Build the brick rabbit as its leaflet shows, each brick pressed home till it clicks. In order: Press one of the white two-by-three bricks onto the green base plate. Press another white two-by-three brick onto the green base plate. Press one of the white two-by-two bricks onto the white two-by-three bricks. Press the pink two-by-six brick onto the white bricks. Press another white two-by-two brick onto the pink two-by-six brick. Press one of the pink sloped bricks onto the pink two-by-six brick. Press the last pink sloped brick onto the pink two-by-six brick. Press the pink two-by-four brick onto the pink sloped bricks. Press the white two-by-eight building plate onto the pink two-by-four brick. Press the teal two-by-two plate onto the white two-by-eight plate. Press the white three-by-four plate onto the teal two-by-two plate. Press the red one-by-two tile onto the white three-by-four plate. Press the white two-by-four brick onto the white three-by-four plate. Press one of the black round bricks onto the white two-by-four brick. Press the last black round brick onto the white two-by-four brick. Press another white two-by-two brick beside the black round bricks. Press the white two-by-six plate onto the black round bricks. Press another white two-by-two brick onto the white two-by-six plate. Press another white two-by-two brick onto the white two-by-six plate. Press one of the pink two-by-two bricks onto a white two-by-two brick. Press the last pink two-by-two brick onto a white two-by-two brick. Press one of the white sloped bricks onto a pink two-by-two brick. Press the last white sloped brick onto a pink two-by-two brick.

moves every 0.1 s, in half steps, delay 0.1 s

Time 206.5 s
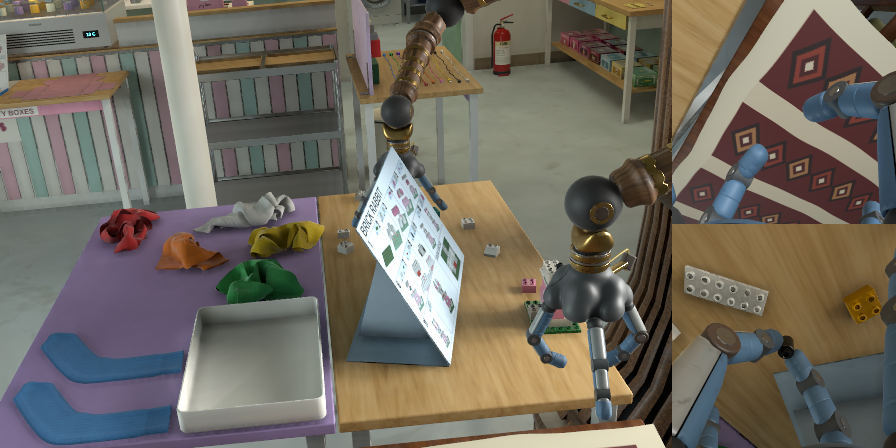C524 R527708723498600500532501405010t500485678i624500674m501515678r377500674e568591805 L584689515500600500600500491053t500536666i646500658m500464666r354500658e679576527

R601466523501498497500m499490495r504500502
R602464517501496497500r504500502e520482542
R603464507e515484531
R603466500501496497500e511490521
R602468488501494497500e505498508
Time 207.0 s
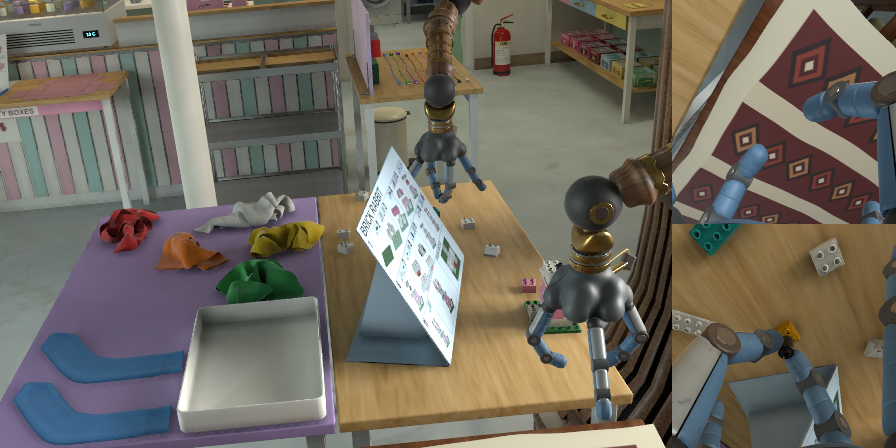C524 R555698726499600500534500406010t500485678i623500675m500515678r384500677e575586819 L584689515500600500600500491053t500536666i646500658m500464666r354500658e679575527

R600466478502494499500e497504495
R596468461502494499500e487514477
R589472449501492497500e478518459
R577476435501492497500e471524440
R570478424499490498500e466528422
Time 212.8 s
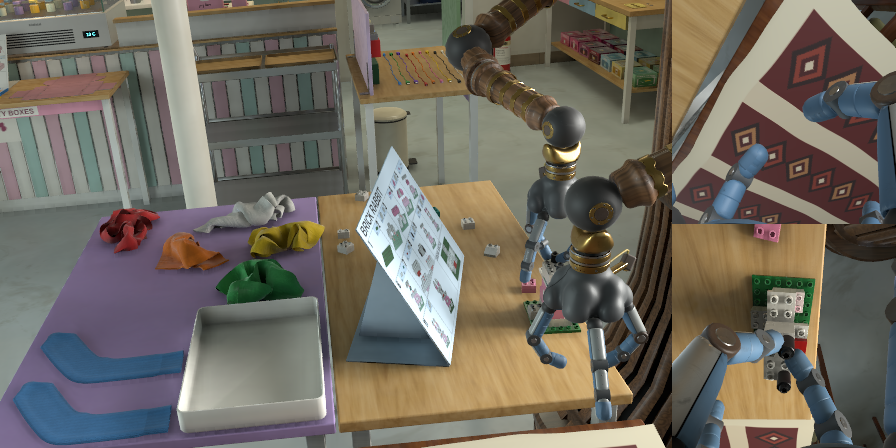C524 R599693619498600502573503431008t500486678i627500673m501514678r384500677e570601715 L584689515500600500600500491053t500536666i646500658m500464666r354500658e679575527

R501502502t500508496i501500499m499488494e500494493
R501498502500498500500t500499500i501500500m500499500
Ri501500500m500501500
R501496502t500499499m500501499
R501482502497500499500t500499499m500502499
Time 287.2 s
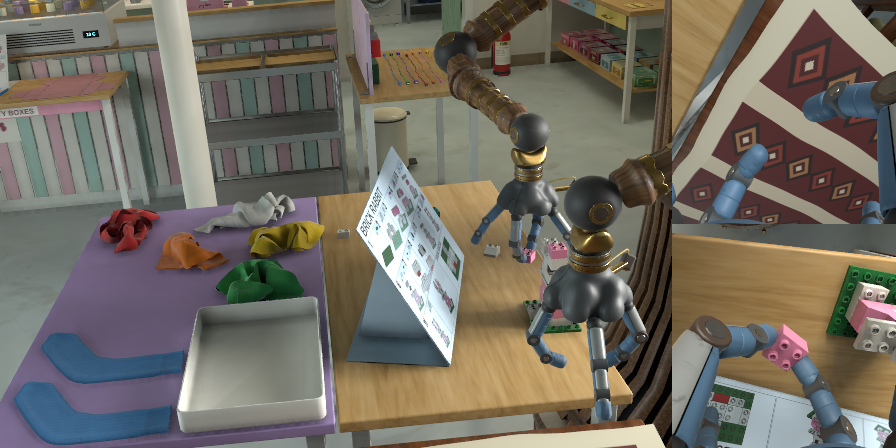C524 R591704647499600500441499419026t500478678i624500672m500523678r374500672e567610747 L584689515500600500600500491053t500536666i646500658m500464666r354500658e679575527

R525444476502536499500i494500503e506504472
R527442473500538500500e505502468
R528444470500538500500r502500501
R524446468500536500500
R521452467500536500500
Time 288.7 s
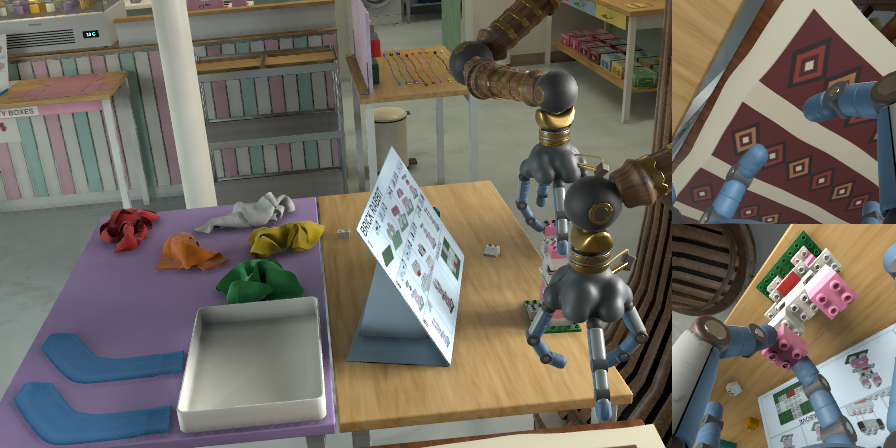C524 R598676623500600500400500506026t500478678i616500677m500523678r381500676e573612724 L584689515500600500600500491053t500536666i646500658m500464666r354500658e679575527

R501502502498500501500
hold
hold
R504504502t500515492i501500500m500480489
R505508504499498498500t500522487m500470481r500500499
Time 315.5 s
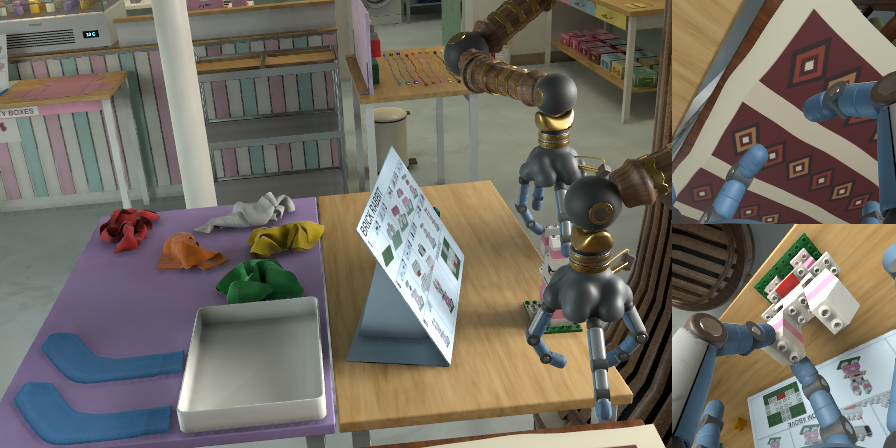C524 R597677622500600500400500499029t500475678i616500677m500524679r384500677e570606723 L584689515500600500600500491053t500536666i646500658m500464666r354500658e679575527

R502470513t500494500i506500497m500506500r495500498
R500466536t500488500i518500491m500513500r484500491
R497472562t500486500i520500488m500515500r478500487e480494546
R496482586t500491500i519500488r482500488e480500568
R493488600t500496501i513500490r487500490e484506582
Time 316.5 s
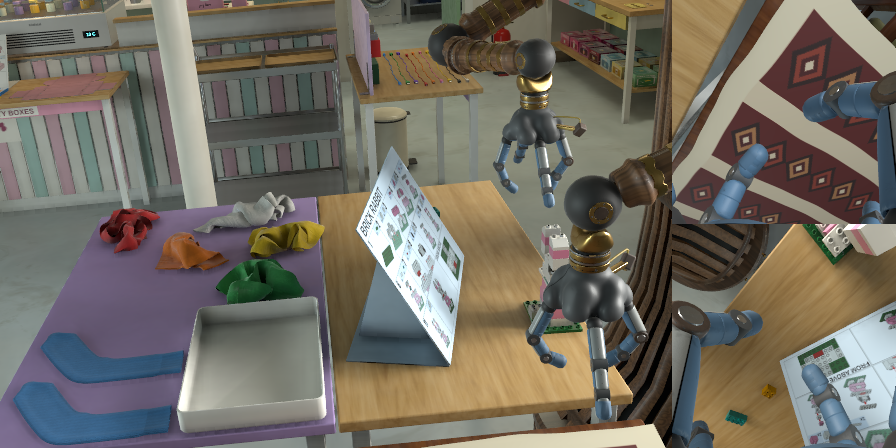C524 R595667659500600499400500499062t500459679i644500660m500541679r358500661e564607756 L584689515500600500600500491053t500536666i646500658m500464666r354500658e679575527

R497490564504500499500e501494549
R498492544r495500496e501494531
R500496526r496500496e499496517
R502498513r498500498
hold
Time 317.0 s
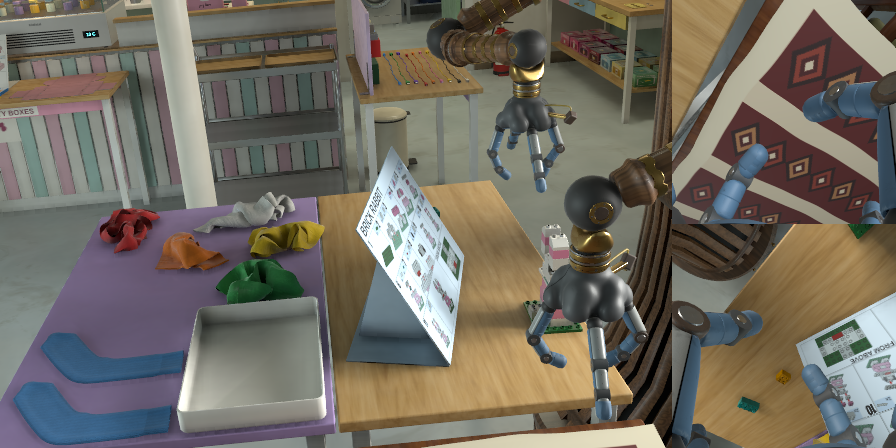C524 R594665672500600500400500499062t500459679i646500657m500541679r355500658e565606771 L584689515500600500600500491053t500536666i646500658m500464666r354500658e679575527

hold
hold
hold
hold
hold
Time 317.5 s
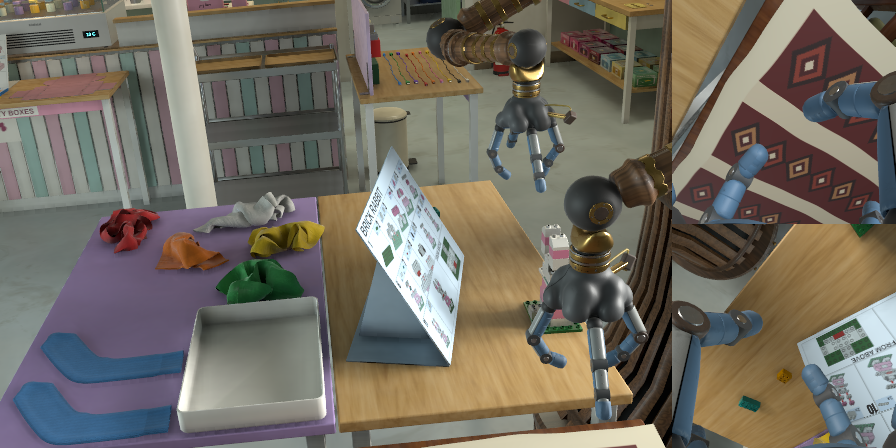C524 R594665672500600501400500499062t500459679i646500657m500541679r354500658e564605771 L584689515500600500600500491053t500536666i646500658m500464666r354500658e679575527

hold
hold
hold
hold
hold
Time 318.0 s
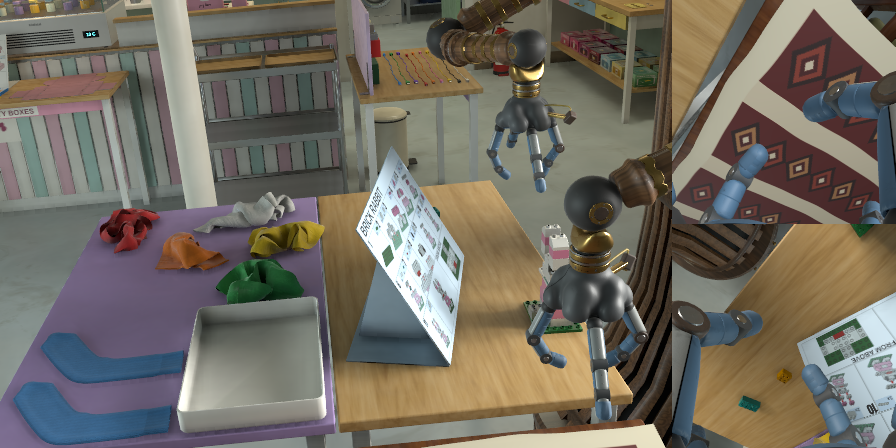C524 R594665672500600501400500499062t500459679i646500657m500541679r354500658e564605771 L584689515500600500600500491053t500536666i646500658m500464666r354500658e679575527

done
